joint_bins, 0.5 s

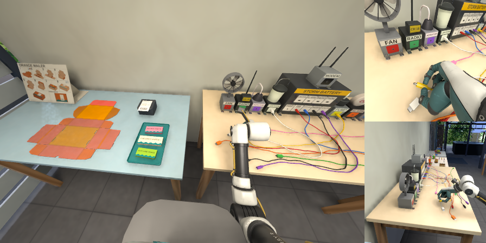R joints 18 4 107 -9 -79 59, 552 -276 44, 36 30 -88, 64 -77 -1, 1, tips 18 35 107, 21 57 109, 6 45 62, -10 43 56, -22 42 51. Torso joints 333. Base. Camera 94 3 582, 67 6 -74, 8 -100 -1

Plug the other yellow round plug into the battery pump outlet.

150 115 89 69 121 191 1 128 128 128 128 128 128 128 128 128 128 128 128 128 128 128 128 128 128 128
